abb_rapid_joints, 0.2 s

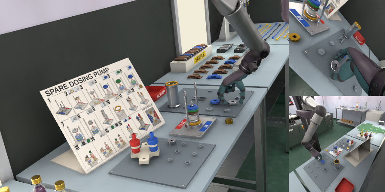R joints 13 103 -37 88 -41 -67 28, 406 -232 825, 1 -3 -100, 97 25 0, 52, tips 15 13 124, 24 80 126, 6 80 125, -10 41 62, -22 40 57. Torso joints 972. Base. Camera -12 1119 1369, 50 -80 -32, -86 -49 -13
MoveAbsJ [13.1,102.8,-36.6,88.1,-40.8,-66.6,28.3], vmax, fine, tool0;
g_MoveTo 51.7;
Set_thumb [14.6,13.1,124.2];
Set_index [24.1,79.8,125.6];
Set_middle [6.2,79.9,125.0];
Set_ring [-9.9,41.2,61.9];
Set_little [-21.8,40.2,57.0];
Set_torso [971.5];
Set_base [0.0,0.0,0.0];

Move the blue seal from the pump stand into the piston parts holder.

MoveAbsJ [13.1,102.6,-36.6,88.3,-40.9,-66.8,28.3], vmax, fine, tool0;
g_MoveTo 52.0;
Set_thumb [14.6,13.0,124.2];
Set_index [24.0,80.0,125.6];
Set_middle [6.1,80.4,124.9];
Set_ring [-9.9,41.2,64.3];
Set_little [-21.7,40.1,57.9];
